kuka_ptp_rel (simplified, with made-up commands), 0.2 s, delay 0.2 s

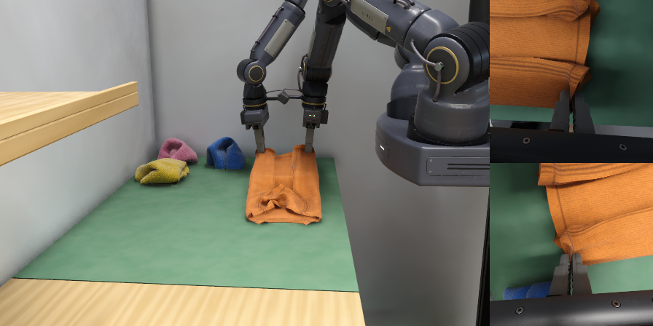R joints 4 51 -1 94 -38 45 -147, 479 -242 859, -10 -10 -99, 11 99 -11, 3. L joints -50 77 10 77 -37 44 82, 342 -242 860, 9 -4 -100, -1 -100 4, 4. Torso joints 585. Base. Camera 350 1221 1192, 12 -96 -25, -99 -12 -2

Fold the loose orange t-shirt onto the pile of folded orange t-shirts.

R: PTP_REL {A1 -0.33, A2 1.17, A3 -0.17, A4 -0.31, A5 -0.26, A6 -0.67, A7 0.77}
R: GRIP(5.6)
L: PTP_REL {A1 0.29, A2 0.40, A3 -0.55, A4 0.76, A5 -0.37, A6 -1.29, A7 0.21}
L: GRIP(6.3)
